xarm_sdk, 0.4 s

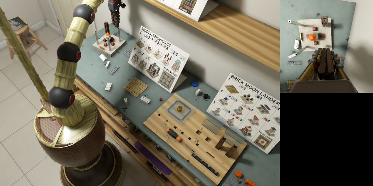R 678 464 221, 0 0 -100, 96 29 0, 23. Base. Camera -52 -788 1298, 35 47 -81, 79 -61 -1
arm.set_servo_cartesian([678.0, 464.1, 220.5, -179.9, -0.3, 107.1])
arm.set_gripper_position(149)
base.move(0.0, 0.0, 0.0)

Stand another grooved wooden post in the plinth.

arm.set_servo_cartesian([680.7, 453.4, 217.5, -180.1, 0.1, 107.1])
arm.set_gripper_position(73)
base.move(-0.1, 0.0, 0.0)
